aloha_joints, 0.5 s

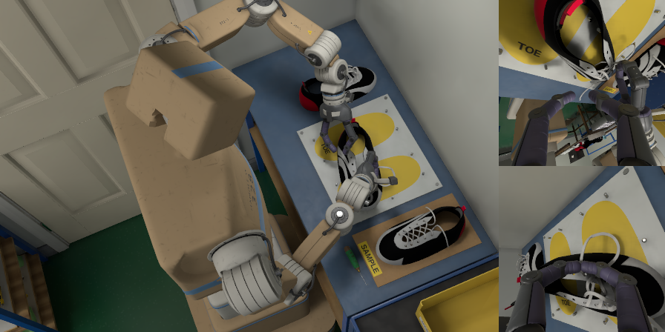R joints 10 -8 -26 80 -10 -47 153, 461 13 72, 55 45 -70, -24 -72 -65, 0, tips 0 -8 130, 0 5 132. L joints 79 25 -112 80 -39 20 -84, 382 89 118, -15 -55 -82, 63 -69 35, 20, tips 0 19 146, 0 -18 147. Torso joints 620. Base. Camera 51 -580 1660, 5 43 -90, 92 -37 -12
[1.386, 0.436, -1.950, 1.404, -0.680, 0.357, -1.461, 0.16, 0.000, 0.019, 0.146, 0.000, -0.018, 0.147, 0.177, -0.138, -0.456, 1.397, -0.176, -0.828, 2.665, 0.00, 0.000, -0.008, 0.130, 0.000, 0.005, 0.132, 0.620, 0.000, 0.000, 0.000]

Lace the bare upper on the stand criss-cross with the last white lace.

[1.385, 0.437, -1.950, 1.405, -0.679, 0.356, -1.462, 0.16, 0.000, 0.019, 0.146, 0.000, -0.018, 0.147, 0.244, -0.152, -0.403, 1.332, -0.315, -0.917, 2.727, 0.00, 0.000, -0.005, 0.128, 0.000, -0.001, 0.128, 0.620, 0.000, 0.000, 0.000]
